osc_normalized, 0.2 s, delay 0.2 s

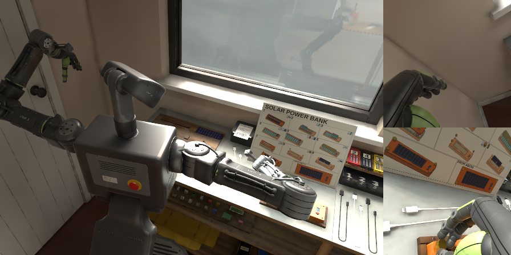R 288 -511 49, 2 -1 -100, 72 -70 2, 7, tips 13 36 124, 23 60 124, 6 56 124, -10 43 56, -22 42 51. L 399 445 396, 0 0 -100, -100 0 0, 96, tips 15 12 123, 21 -106 124, 4 -106 125, -13 -107 122, -28 -104 102. Base. Camera -596 -346 1006, 77 17 -62, 24 -97 3

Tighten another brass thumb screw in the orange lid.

[0.009, 0.007, 0.002, -0.006, -0.001, -0.619, 1.00, 0.008, 0.000, -0.003, 0.000, 0.000, 0.000, 0.000, 0.000, 0.000, 0.000, 0.000, 0.000, 0.000, 0.000, 0.000, 0.004, 0.002, -0.002, 0.000, 0.000, 0.000, -1.00, 0.000, 0.000, 0.000, 0.000, 0.000, 0.000, 0.000, 0.000, 0.000, 0.000, 0.000, 0.000, 0.000, 0.000, 0.000, 0.000, 0.000, 0.000]
